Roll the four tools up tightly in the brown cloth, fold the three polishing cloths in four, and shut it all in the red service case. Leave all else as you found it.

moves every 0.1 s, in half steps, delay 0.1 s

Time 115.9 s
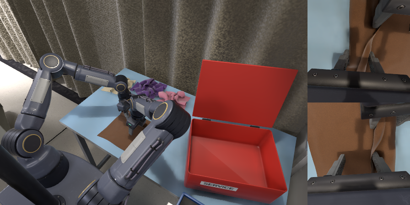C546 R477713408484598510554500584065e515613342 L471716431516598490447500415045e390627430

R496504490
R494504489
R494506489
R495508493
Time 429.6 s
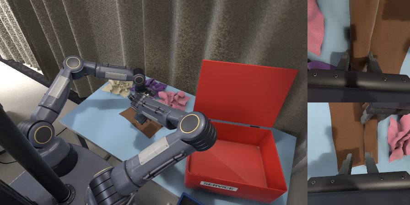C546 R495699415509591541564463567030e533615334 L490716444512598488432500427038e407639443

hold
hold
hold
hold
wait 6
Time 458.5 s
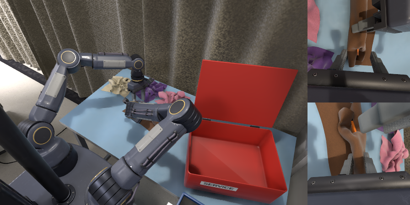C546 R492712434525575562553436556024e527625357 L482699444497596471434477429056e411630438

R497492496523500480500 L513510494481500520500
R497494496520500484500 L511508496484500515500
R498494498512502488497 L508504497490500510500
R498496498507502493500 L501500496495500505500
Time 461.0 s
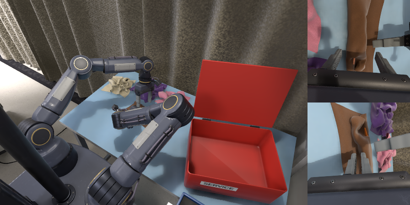C546 R483709429531566568547427549010e522625363 L489702443496595470434475430080e418633436

R485516496498500502495 L503510491521500480500
R486514498500500500497 L501508492519500482500
R489510498 L501506492514500487500
R493506497 L501504494508500490500
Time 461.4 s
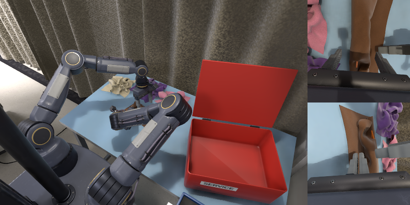C546 R480713429530568567548428551003e521628366 L490704441508598484432494427080e411626436

R497502496
L498500498502500498500
L500498498
hold
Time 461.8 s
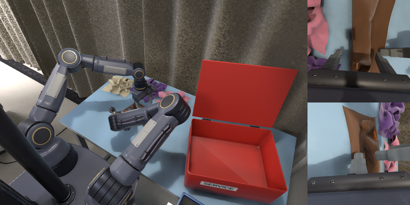C546 R479714428530567567548428551000e520628367 L490705441513598488431500427080e408624436

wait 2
R500500500
R500502500
R500504498
R500504498
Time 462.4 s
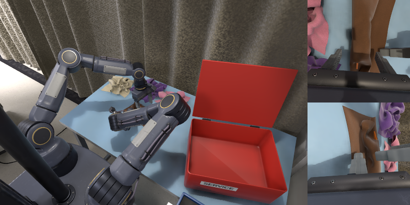C546 R479714428530567567548428551000e520629367 L490705441513598488431500427080e408625436

R498504498
R498504498
R500504498
R500506498
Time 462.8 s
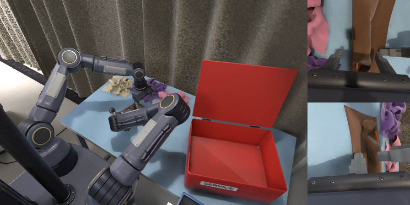C546 R479715428530567567548428551000e520630368 L490705441513598488431500427080e408625436

hold
hold
hold
L498506498
L498514498
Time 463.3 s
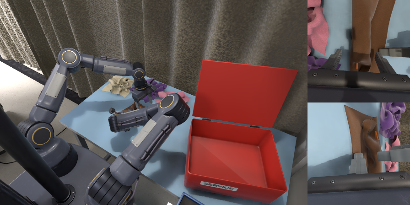C546 R479715428531567568547428550000e520630368 L490705441513598488431500427080e409625436

L498524500
L500530500
R500504498 L500532498
L500528498
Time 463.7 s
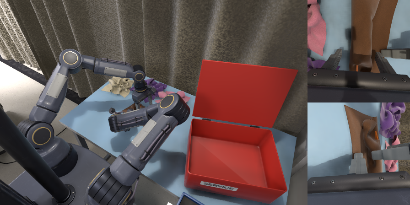C546 R479715428531567568547427550000e520630368 L490709441513598488431500427080e409627437

L498522498
L498516498
L500512498
L500508498
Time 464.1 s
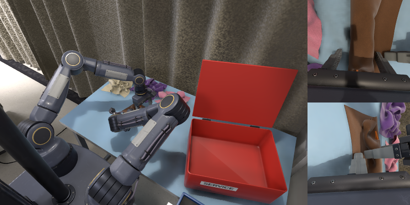C546 R479715428531567568547428550000e520630368 L490715441513598488431500427080e410629438

hold
hold
hold
L500498500502500502497
L500498500502500502497
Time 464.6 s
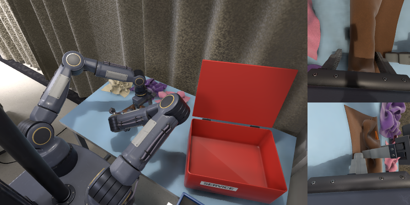C546 R479715428531567568547428550000e520630368 L490716441513598488431500427080e411629438

L502500502
hold
L502500502500500500495
L502498502
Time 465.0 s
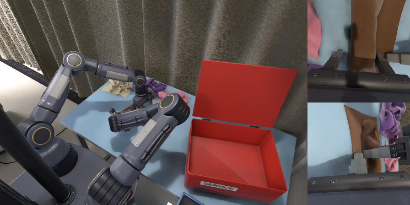C546 R479715428531567568547428550000e520630368 L491716441512599489431500427072e411630437

L502498502500500500495
L502498502
L502498502500500500496
L502498502
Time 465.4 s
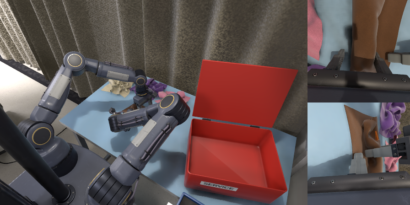C546 R479715428531567568547428550000e520630368 L491716442512599489431500427063e412630437

L503498504500500500496
hold
L502498502500500500497
L502498502
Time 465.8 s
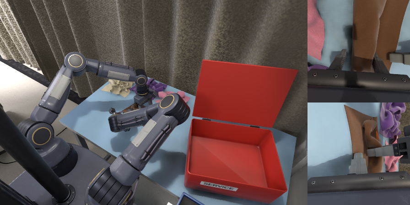C546 R479715428531567568547428550000e520630368 L492716443512599489431500427056e413631437

hold
L500500500
hold
hold
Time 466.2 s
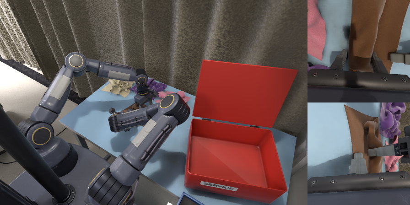C546 R479715428531567568547428550000e520630368 L493716443512599488431500427056e413631437

hold
L498496498500500498512
L498494498500500498513
L500486500e494502503
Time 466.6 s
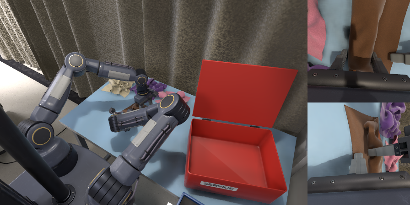C546 R479715428531567568547428550000e520630368 L492715443512599488431500427057e412631438

L500476498
L500470498
L500466500
L505472505
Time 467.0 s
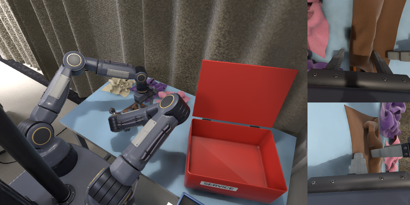C546 R479715428531567568547428550000e520630368 L493710443513599488431500427069e411629437

L507480507
L510488508
L507492507
hold
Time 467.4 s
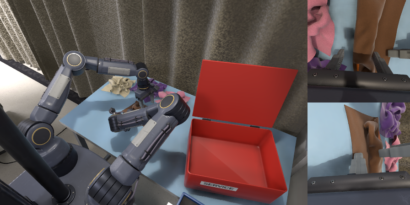C546 R479715428531567568547428550000e520630368 L494707445512599488432500427069e413629437

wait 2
L500500498
L500502500
L500506498
L500508498
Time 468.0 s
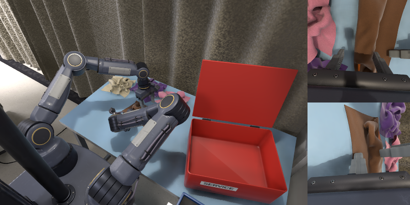C546 R479715428531567568547428550000e520630368 L495708445513599488431500427069e413629437

L500510498
L498512500
L498512500
L498512498
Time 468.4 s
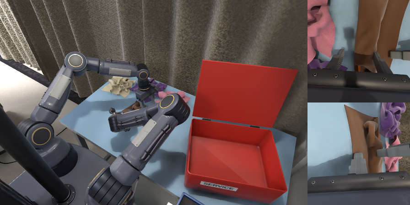C546 R479715428531567568547428550000e520630368 L495710445513599488431500427069e413630437

L500498498
hold
hold
hold
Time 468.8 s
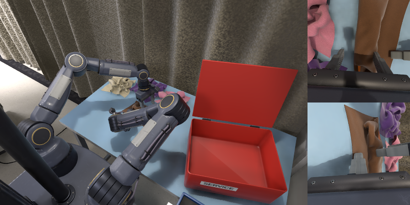C546 R479715428531567568547428550000e520630368 L495710445512599488431500427069e414630437

hold
hold
hold
hold
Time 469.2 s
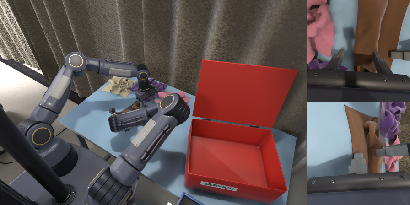C546 R479715428531567568547428550000e520630368 L495710445512599488431500427069e413630437

hold
hold
hold
hold
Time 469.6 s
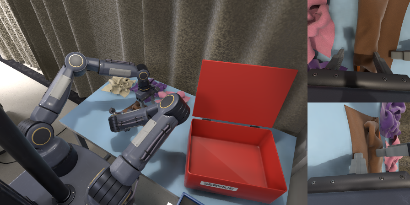C546 R479715428531567568547428550000e520630368 L495710445513599488431500427069e413630437

hold
L498500498
L495500497500500498500
L495502495
L493502493
L495504493
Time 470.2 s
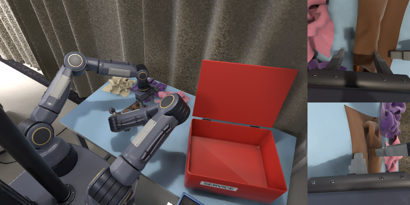C546 R479715428531567568547428550000e520630368 L494710444513598488431500427069e412630437

L495506495
L495508495
L500496500
L502492502
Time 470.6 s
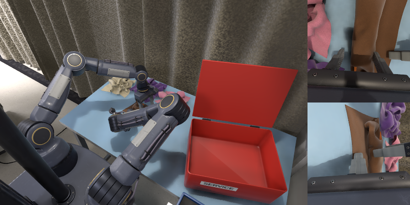C546 R479715428531567568547428550000e520630368 L493712444513598488431500427069e412630437

hold
hold
hold
hold
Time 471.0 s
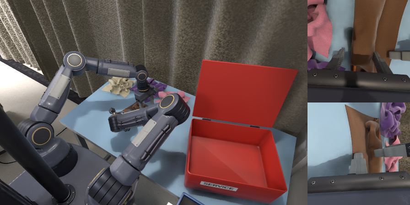C546 R479715428531567568547428550000e520630368 L494711444513598488431500427069e412629437

L498500498500500500503
L497502496
L497504496500500502500
L498506498
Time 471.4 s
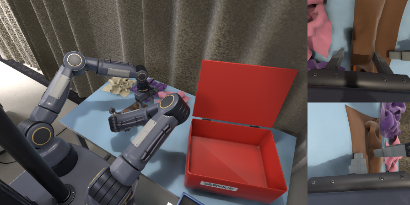C546 R479715428531567568547428550000e520630368 L493711444513598488431500427072e412630437

L498508498
L498508498
L500506498
L500506500
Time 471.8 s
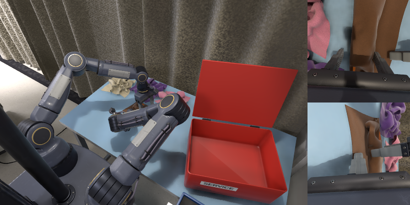C546 R479715428531567568547428550000e520630368 L493713444512599488431500427072e413630437

L500506500
L500508500
L500508500
L500506500
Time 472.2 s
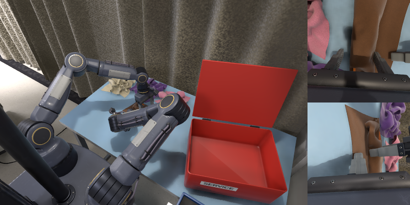C546 R479715428531567568547428550000e520630368 L493714444512599488431500427072e413631438

L500504500
hold
hold
hold
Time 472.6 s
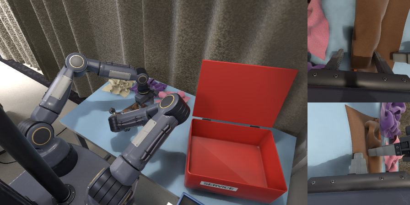C546 R479715428531567568547428550000e520630368 L493715444512599488431500427072e413632438

hold
hold
hold
hold
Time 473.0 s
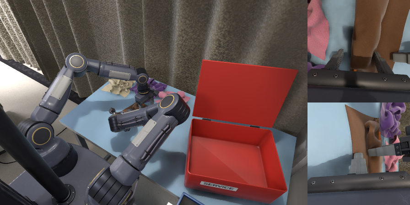C546 R479715428531567568547428550000e520630368 L493715444512599488431500427072e413632438

hold
hold
hold
hold
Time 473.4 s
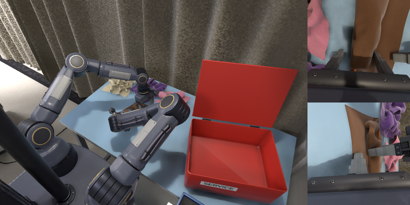C546 R479715428531567568547428550000e520630368 L493715444512599488431500427072e413632438

hold
hold
hold
hold
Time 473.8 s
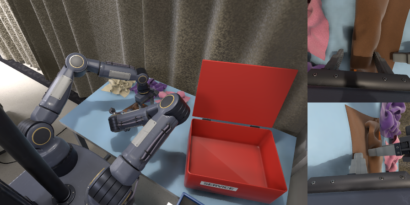C546 R479715428531567568547428550000e520630368 L493715444512599488431500427072e413632438

hold
hold
hold
hold
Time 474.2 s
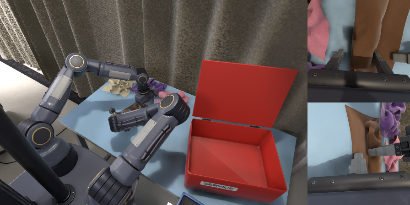C546 R479715428531567568547428550000e520630368 L493715444512599488431500427072e413632438

hold
hold
hold
hold
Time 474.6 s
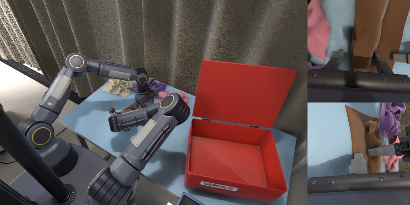C546 R479715428531567568547428550000e520630368 L493715444512599488431500427072e413632438

hold
hold
hold
hold
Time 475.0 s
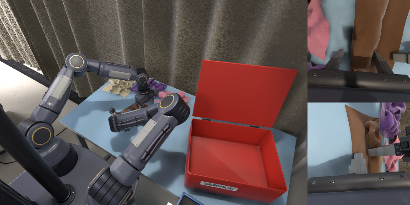C546 R479715428531567568547428550000e520630368 L493715444512599488431500427072e413632438

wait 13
L500500498
hold
hold
L500500500
hold
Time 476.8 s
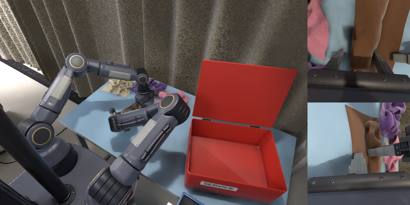C546 R479715428531567568547428550000e520630368 L494716444512599488431500427072e413632438

L500502500
hold
L502502502
L503500504
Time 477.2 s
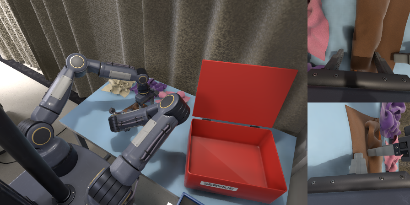C546 R479715428531567568547428550000e520630368 L494716444512599488431500427072e414632438

L503500504
L503500504
L505500503
L505500503
